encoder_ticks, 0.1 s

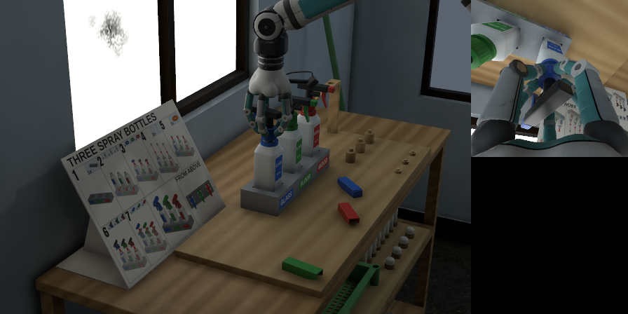R joints -9 38 80 0 62 -47, 677 101 223, 0 0 -100, 56 83 0, 31, tips 0 -23 148, 24 -8 148, 14 20 148, -14 20 148, -23 -7 148. Torso joints 674. Base. Camera -51 1645 882, 43 -81 -40, -88 -47 1
1943,2484,2959,2048,2750,1514,31,0,-23,148,24,-8,148,14,20,148,-14,20,148,-23,-7,148,674,0,0,2048

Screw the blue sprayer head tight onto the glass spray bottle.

1942,2485,2959,2048,2750,1514,16,0,-13,141,9,-3,139,6,8,139,-5,7,138,-7,-2,138,674,0,0,2048
